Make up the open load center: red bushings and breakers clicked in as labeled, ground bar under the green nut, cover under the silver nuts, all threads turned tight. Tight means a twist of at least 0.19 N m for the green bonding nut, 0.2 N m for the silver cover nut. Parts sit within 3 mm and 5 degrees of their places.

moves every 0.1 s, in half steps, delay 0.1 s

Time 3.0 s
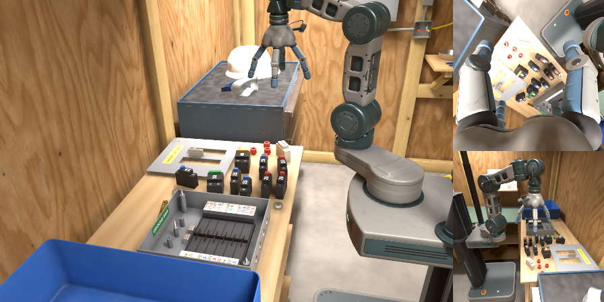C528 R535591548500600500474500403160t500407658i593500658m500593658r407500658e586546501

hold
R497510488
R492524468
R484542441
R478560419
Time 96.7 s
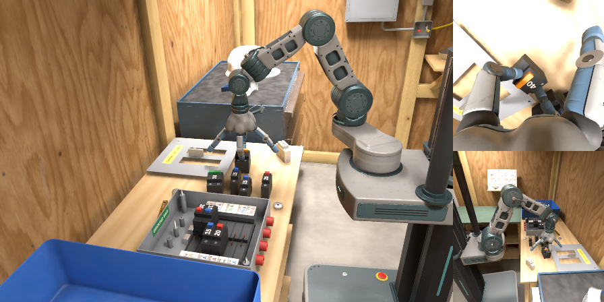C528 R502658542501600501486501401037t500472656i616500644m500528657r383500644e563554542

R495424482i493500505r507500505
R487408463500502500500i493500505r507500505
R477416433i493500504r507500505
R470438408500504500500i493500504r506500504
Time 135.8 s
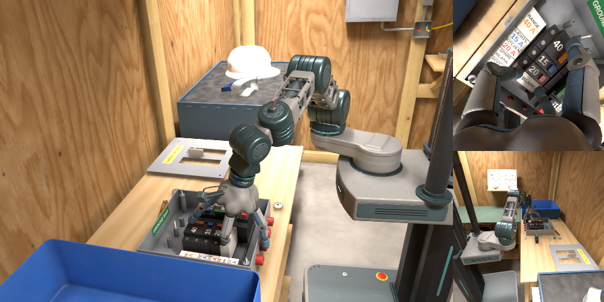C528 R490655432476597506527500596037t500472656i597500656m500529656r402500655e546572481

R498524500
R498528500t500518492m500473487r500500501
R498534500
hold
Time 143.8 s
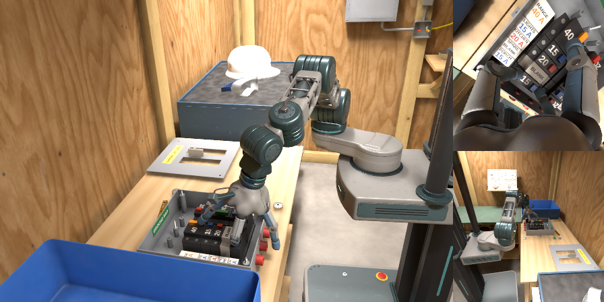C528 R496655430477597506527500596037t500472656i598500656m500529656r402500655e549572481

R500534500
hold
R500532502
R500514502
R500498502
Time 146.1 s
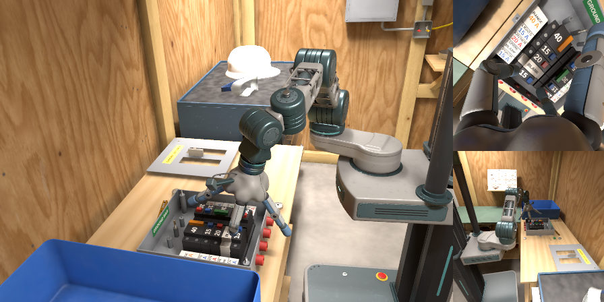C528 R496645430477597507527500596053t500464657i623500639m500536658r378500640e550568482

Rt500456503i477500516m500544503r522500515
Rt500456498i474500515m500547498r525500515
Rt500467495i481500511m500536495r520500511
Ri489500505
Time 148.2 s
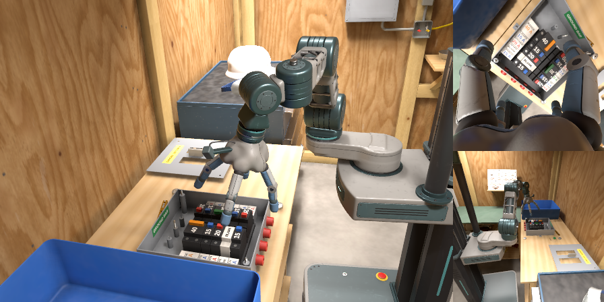C528 R496625430477597507527500596160t500407658i593500657m500593658r407500657e551560479

hold
hold
hold
hold
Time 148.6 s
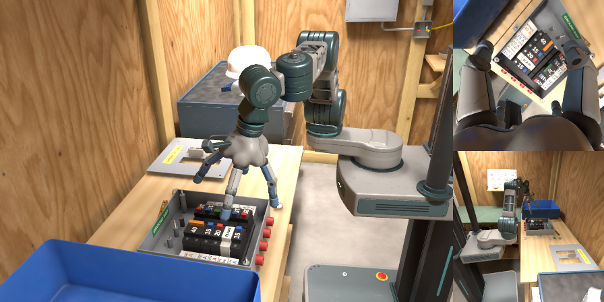C528 R496622430477597507527500596160t500407658i593500657m500593658r407500657e551557479

hold
B497500497
B490500489
R502498500 B480500477
B470501465
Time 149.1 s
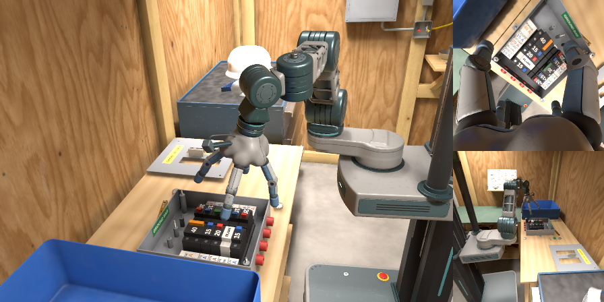C528 R496623431478597507528499596160t500407658i593500657m500593658r407500657e552557480

R502498502 B461502454
B453502447
B446503442
B441503435
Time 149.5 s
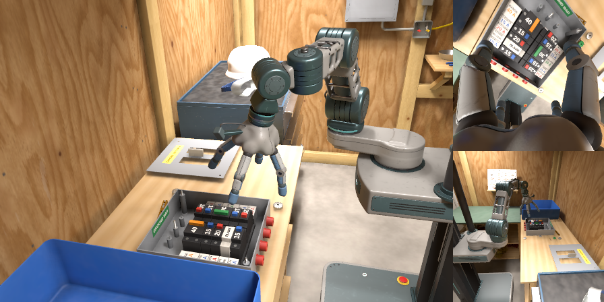C528 R505622445479597510540500591160t500407658i593500657m500593658r407500657e566557486

R500500502 B437504430
B434504427
B434505426
B435505428
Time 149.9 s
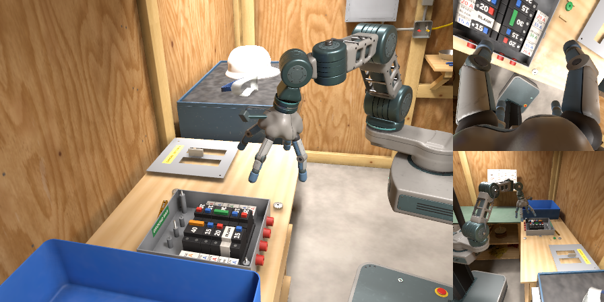C528 R523622464481597514559500581160t500407658i593500657m500593658r407500657e592557491

R498500500 B437504432
B441504437
B446503441
B453503449
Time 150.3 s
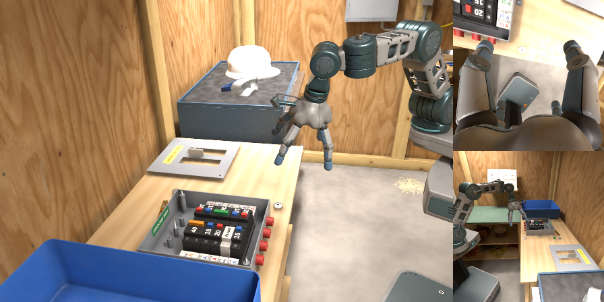C528 R545622479485597518575500566160t500407658i593500657m500593658r407500657e618557490

B461502458
R498500498 B470502467
B479501478
B489501489
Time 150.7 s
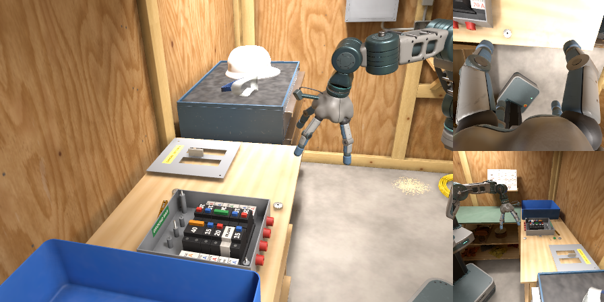C528 R560622486487597520584500555160t500407658i593500657m500593658r407500657e634557487

R500502498 B497501499
B500501508
B501501517
B500501527
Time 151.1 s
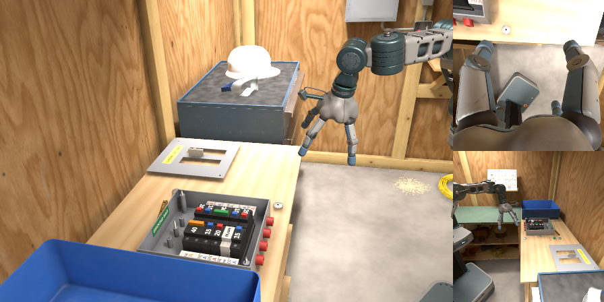C528 R562622484487597520584500554160t500407658i593500657m500593658r407500657e636557485

R498500498 B500501536
B500501545
B500501553
B500501559
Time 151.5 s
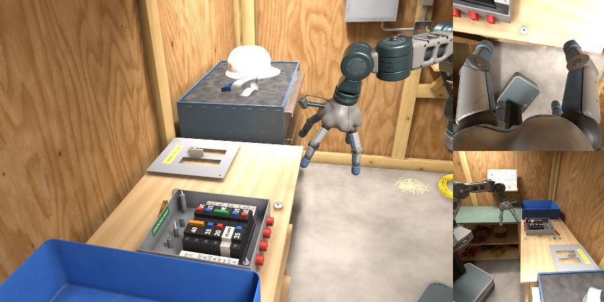C528 R559622469485597518578500563160t500407658i593500657m500593658r407500657e633557477

R502498498500498500500 B500501565
B500501570
B500501574
B499501577
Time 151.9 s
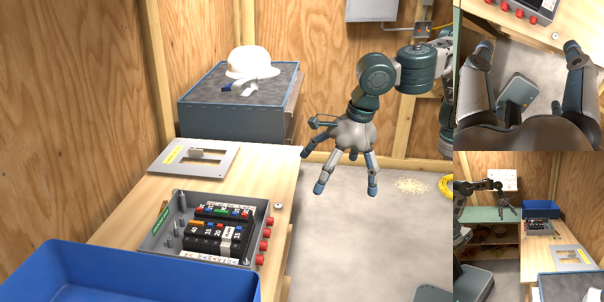C528 R559622440482597515563500578160t500407658i593500657m500593658r407500657e629557463

R500500500 B499501578
B499501579
B500501579
B499501577
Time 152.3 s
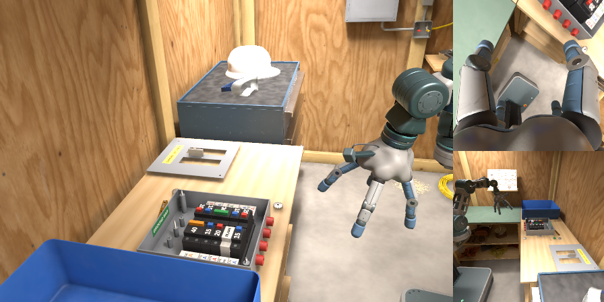C528 R566622406479597510543500590160t500407658i593500657m500593658r407500657e629557446

B499501573
B499501568
B499501563
B499501557
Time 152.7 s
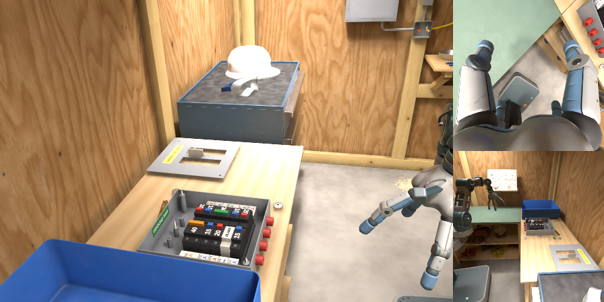C528 R580622377477597505521500598160t500407658i593500657m500593658r407500657e632557429

B499501550
B499501542
R498500502 B499501533
B500501524
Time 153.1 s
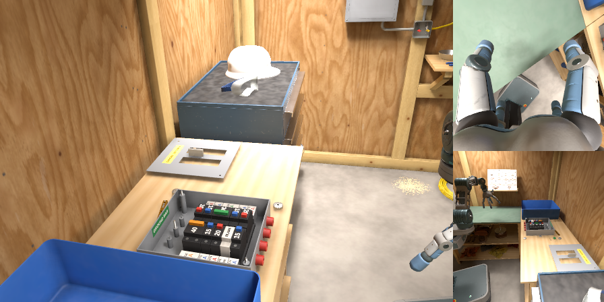C528 R594622358476597502505499600160t500407658i593500657m500593658r407500657e637557419

R498500502 B500501515
R498500502500502500500
B504501497
B514501491
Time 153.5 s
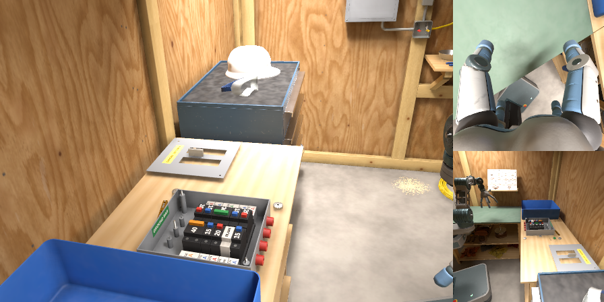C528 R599622353476597501501499600160t500407658i593500657m500593658r407500657e639557415

B524501483
B534500471
R496500502 B542499462
R494500502 B550498459
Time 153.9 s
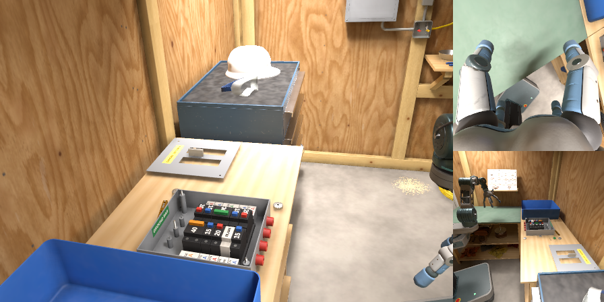C528 R588622354476597501502499600160t500407658i593500657m500593658r407500657e628557415

B556497457
B561497456
R498500502 B565496456
B566496456
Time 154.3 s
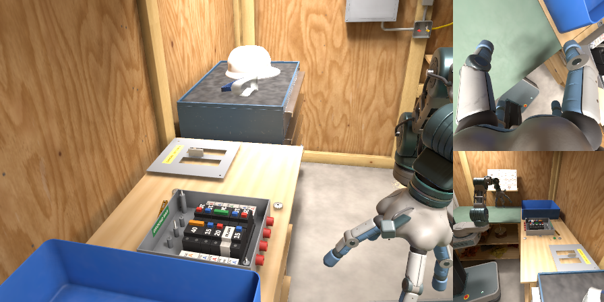C528 R553622365477597504513499599160t500407658i593500657m500593658r407500657e600557421

B566495457
B565495460
B562496464
B558496470
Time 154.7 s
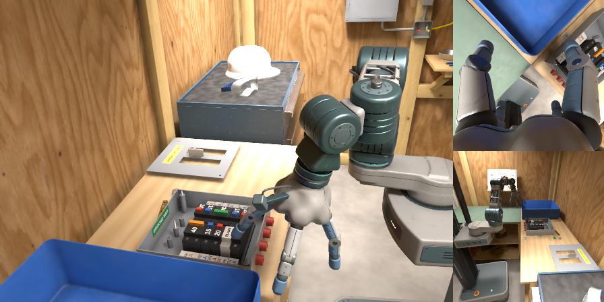C528 R513622383477597507526499597160t500407658i593500657m500593658r407500657e568557433

B552497473
B544497478
B536497483
R504498498 B527498488
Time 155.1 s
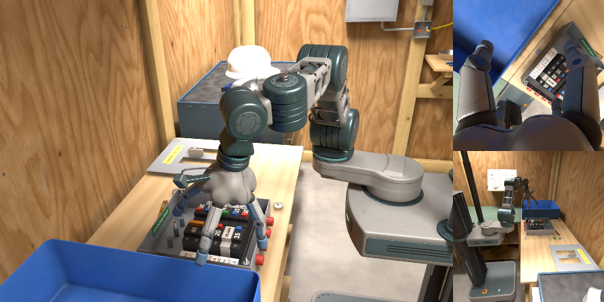C528 R484622399478597509535500594160t500407658i593500657m500593658r407500657e543557444

B517498496
B507498500
hold
hold
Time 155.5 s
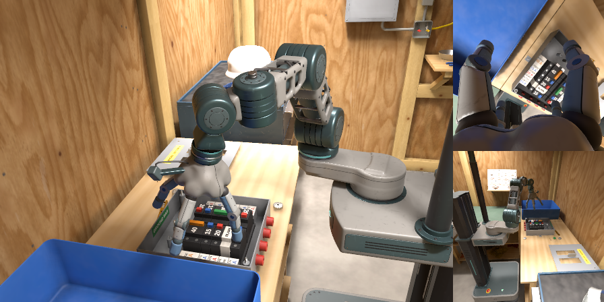C528 R475622404478597509537500593160t500407658i593500657m500593658r407500657e535557448

R500500500
hold
hold
hold
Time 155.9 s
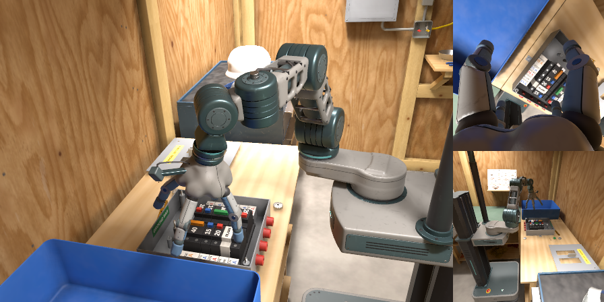C528 R475622404478597509537500593160t500407658i593500657m500593658r407500657e535557447

hold
hold
hold
R493490509500498498500t500501500i499500500 B500500500
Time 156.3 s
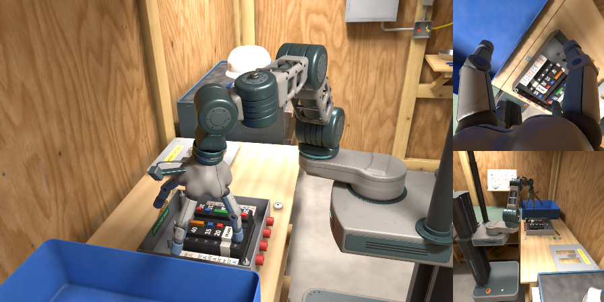C528 R475622404478597509537500593160t500407658i593500657m500593658r407500657e535557448

R483482521500494498500t500502500m500499500r501500500
R467496544502488496500t500506502i491500503m500491503r509500503
R452518565501482492500t500504500i495500500m500496500r505500500
R439532580501476490500t500503501i495500502m500495502r505500502
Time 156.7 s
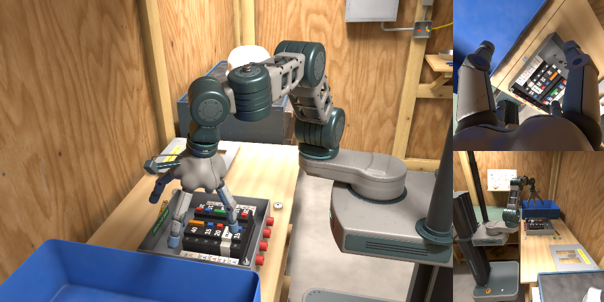C528 R472621409479597509533498595160t500409658i591500658m500592658r408500658e533556450

R432536591501474490500t500508502i487500503m500488503r512500503
R430536593499472490500t500503499i498500499m500498499r502500499
R430536593499472490500i500500498m500501498r499500498
R430536595499472490500t500499498i503500497m500504497r496500497
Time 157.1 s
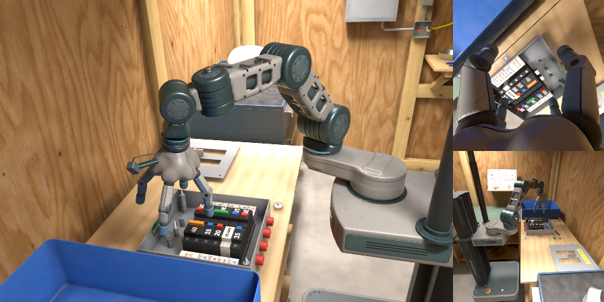C528 R458628428486599507514495599146t500416660i581500661m500582661r419500661e526560461

R428536593497472490500t500503499i500500498m500500498r500500498
R428538593497474492500t500504500i497500499m500497499r503500499
R430538593497474492500t500505500i496500500m500496500r504500500
R430536591497472492500t500505500i495500500m500495500r505500500
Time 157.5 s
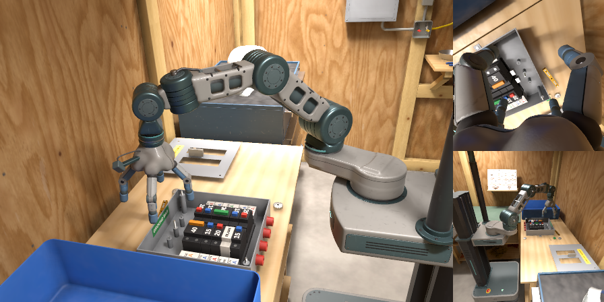C528 R443636448493600504492496600147t500418658i583500657m500584658r416500658e515566470

R430538591497472492500t500505500i495500500m500495500r505500500
R438540583498476494500t500504500i495500500r505500500
R449544568498480494500m500496500r504500500
R469558542t500505500i493500501m500493501r507500501e465552516
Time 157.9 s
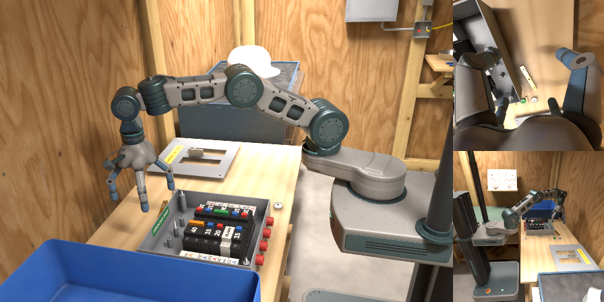C528 R429645467499600501472499596135t500424658i577500657m500578658r422500658e501577478

R485572519500496500500t500511501i484500502m500484502r516500502e485542511
R496564504t500499500i500500499m500499500r501500500
R500548500t500496500i504500499m500503499
R500526500
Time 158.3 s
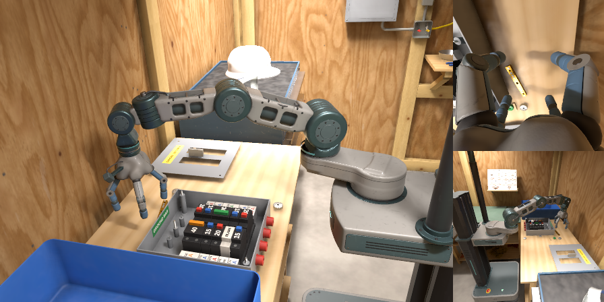C528 R424658473501600500466500594118t500431658i567500659m500568659r432500659e496586480

Rr496500499
hold
hold
hold
R502514500
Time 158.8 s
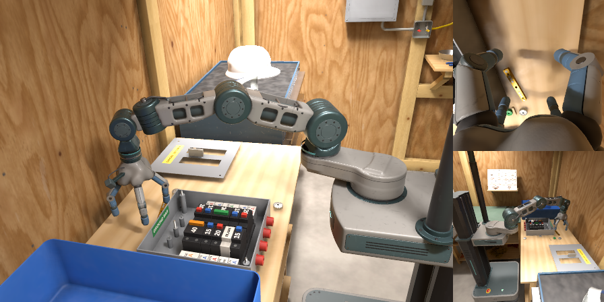C528 R424661473500600500467500594131t500425658i575500657m500575658r425500658e496587480

R502530500
R500534500
R500530500
R500526500
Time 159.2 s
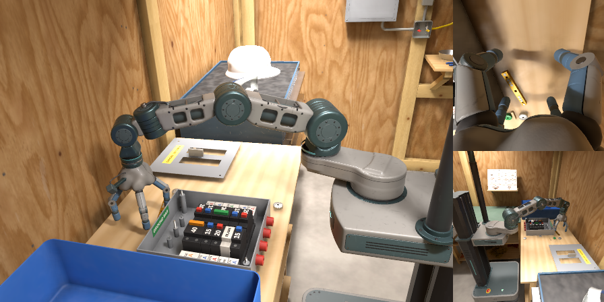C528 R425666473500600500467500594131t500425658i575500657m500575658r425500657e495589480

R498522500
R492514501
R482506501
R478502502
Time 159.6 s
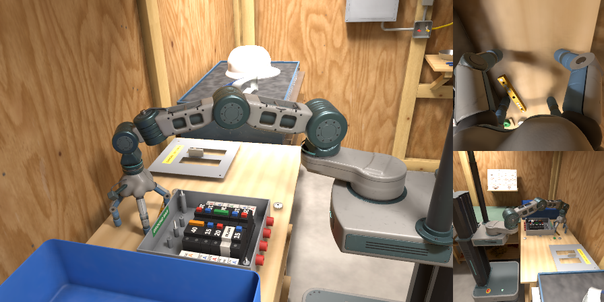C528 R424671473500600500467500594131t500425658i575500657m500575658r425500657e494591480

R478502502
R478500500
R480500499
hold
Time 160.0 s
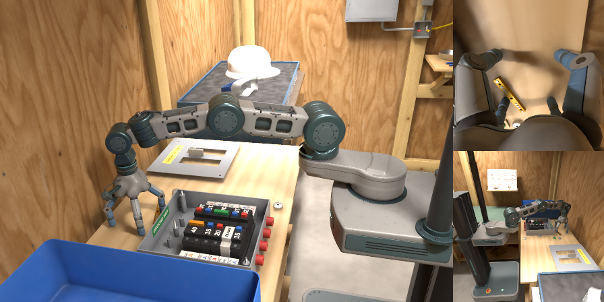C528 R419671474500600500467500594131t500425658i575500657m500575658r424500657e490596478

R496500500
hold
hold
R502500500
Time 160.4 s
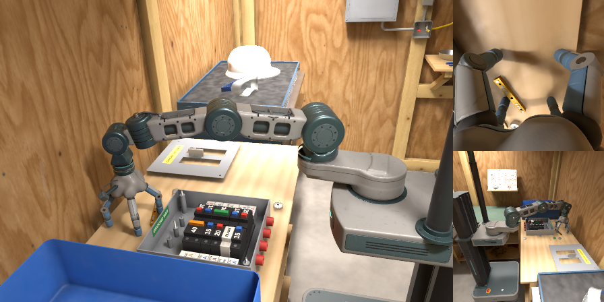C528 R418671473500600500467500594131t500425658i575500657m500575658r424500657e489597477

R506496502t500503500i498500500m500497500r503500500
R508484503500496500500i494500501m500495501r506500501
R508472505500494500500t500506500i488500501m500489501r512500501
R509474509500492500500i495500500m500496500r505500500
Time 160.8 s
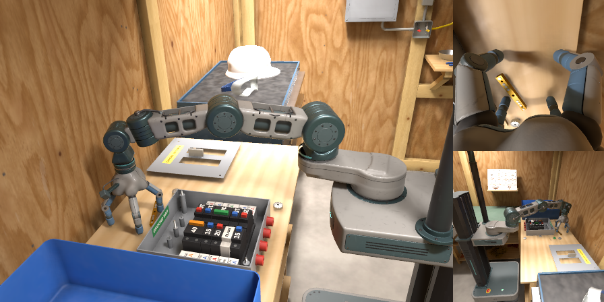C528 R419669474500600500465500594125t500427658i572500658m500572658r428500658e490595477

R511482511500490500500t500504499i497500499m500497499r504500499
R513488513498490500500t500504499i497500499m500498499r503500499e512490521
R513490513498490500500t500510500i496500500m500491500r504500500
R513492513500488500500t500506500i495500500m500495500r505500500
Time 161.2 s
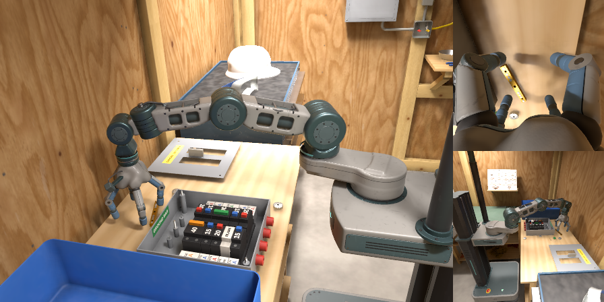C528 R421665476500600500459500591114t500433657i566500657m500567657r434500657e493592480

R513494511500488498500t500511500i489500500m500490500r511500500
R513494511500490498500t500502500i495500500m500497500r505500500
R511494513500490500500t500506500i491500500m500491500r509500500
R513496513500488500500t500505500i495500500m500495500r505500500
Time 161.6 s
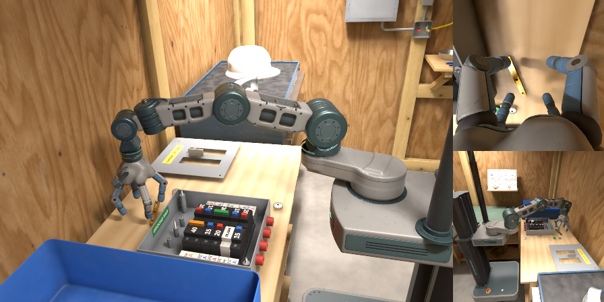C528 R424664479500600500451500587097t500442657i558500657m500559658r442500657e495589483

R513496513500490500500t500511500i489500500m500490500r511500500
R511496513500490500500t500501500i498500500m500498500r502500500
R511498513500490500500t500504500i493500499m500492499r507500499
R513498511500490500500t500505500i495500500m500495500r505500500
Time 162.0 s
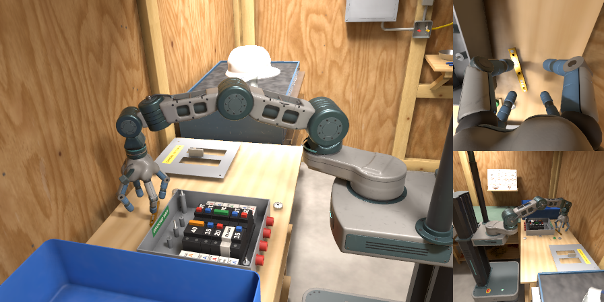C528 R426663482500600500444500583083t500449657i551500658m500551658r449500658e497587486

R513498513500488500500t500512500i488500500m500488500r512500500
R513498513500488500500t500512500i489500500m500488500r511500500
R513500513500490498500t500512500i488500500m500488500r512500500
R511498511500490500500t500508500m500492500
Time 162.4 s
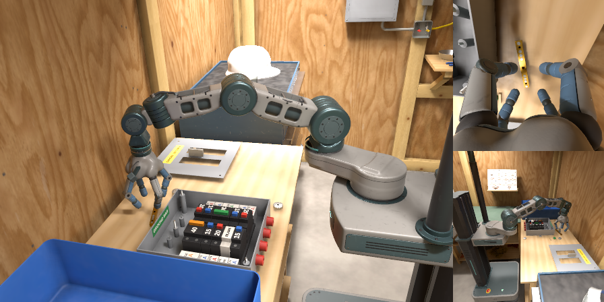C528 R429663484500600500437500578060t500460657i540500657m500540658r460500657e500585488

R511498511500490500500t500503499i494500499m500495499r505500499
Rt500504500i496500500m500496500r504500500
Rt500502499i497500499m500497499r503500499
Rt500506499i493500498m500492498r508500498
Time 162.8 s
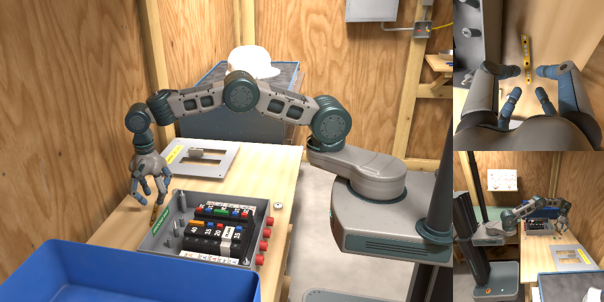C528 R431663486500600500433500574047t500467657i533500657m500533657r467500657e502583490

Rt500501500i499500500m500498500r501500500
Rt500503499i494500498m500494498r506500498
R500508500t500500501i500500501m500499500r500500501
R502524500t500506498i490500497m500490497r510500497
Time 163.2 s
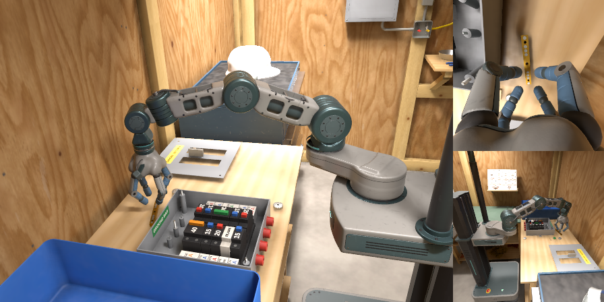C528 R431663486500600500433500574039t500470656i528500656m500528656r472500656e502584490

R502536500t500500501i500500501m500499500r500500501
R500538500t500498501i503500502m500504502r497500502
R500528500t500506502i496500503m500496503r504500503
R500516500t500510501i492500502m500493502r508500502
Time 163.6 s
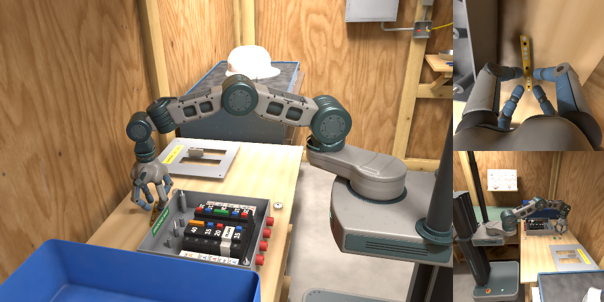C528 R431670486500600500433500574037t500471657i527500657m500527656r473500657e501586490

Rt500511500i490500500m500490500r510500500
Rt500506497i489500495m500490495r511500495
Rt500515490i476500484m500475484r524500484
Rt500520486i468500477m500468477r531500477
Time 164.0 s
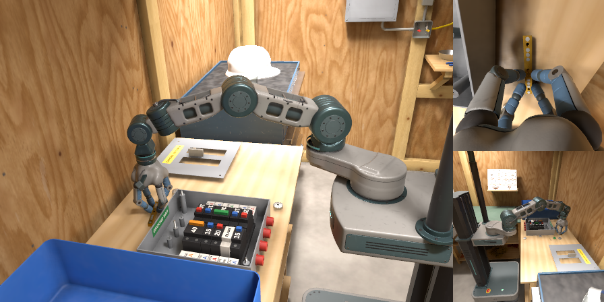C528 R431671486500600500433500574022t500479658i520500658m500521657r480500657e501587490

Rt500520487i469500478m500468478r531500478
Rt500521487i466500476m500466476r534500476
Rt500522487i466500475m500465475r534500475
R500496498
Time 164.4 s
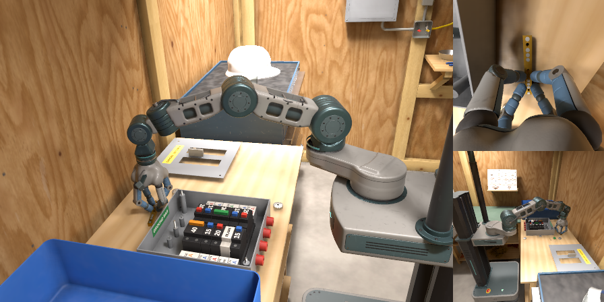C528 R431671486500600500433500574018t500481655i518500656m500519656r482500655e500587490

hold
hold
hold
R502474500500502500500e504494502
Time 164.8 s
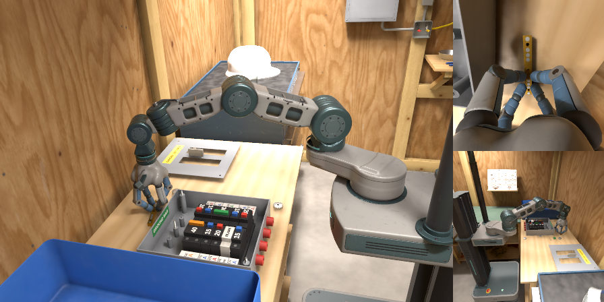C528 R431671486500600500433500574018t500481655i518500656m500519656r482500655e501587490

R504444496e512480501
R515416483500504500500e520458495
R528406468500506500500e531446490
R543424449500510500500t500524485i462500470m500462470r538500471e541448485
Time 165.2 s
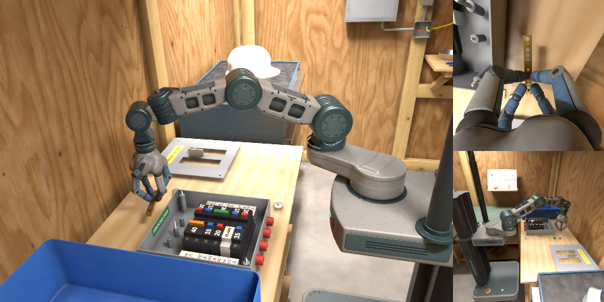C528 R433658483500600500435500576018t500481655i518500656m500519656r482500655e503582489

R554454438500514498500t500525483i460500467m500460467r540500468
R550482442500512498500i460500468
R543498451500510498500t500524485
R546506445500512500500i464500471
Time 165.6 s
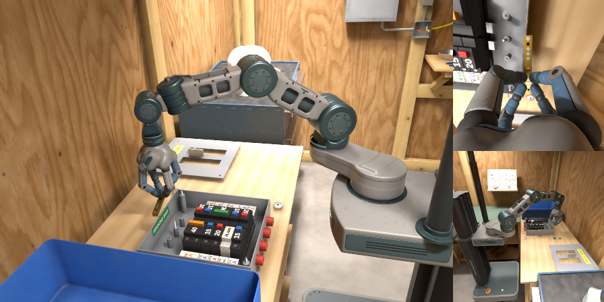C528 R443649471500600501442499581013t500484653i515500654m500516654r484500654e512572486

R554510436500514500500t500523485i463500469m500464470
R546516445498510500500
R530522468498506498500
R513516487
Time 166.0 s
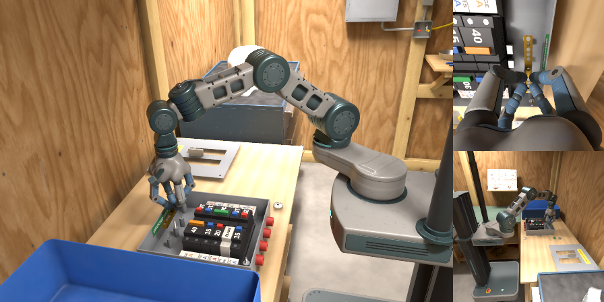C528 R453652460500600501449499586013t500484653i515500654m500516654r484500654e519568481

hold
hold
hold
hold
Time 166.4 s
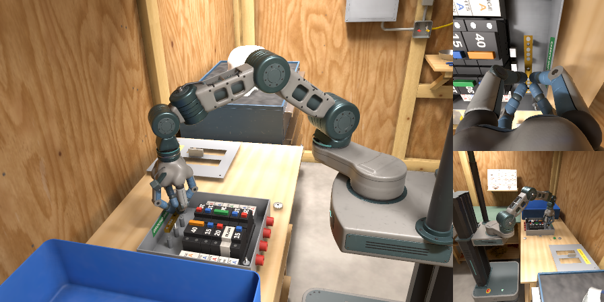C528 R454654459500600500449500586013t500484653i515500654m500516654r484500654e519568481

hold
R498508500500502502500
R498518498500504502500
R498522498
R500520500
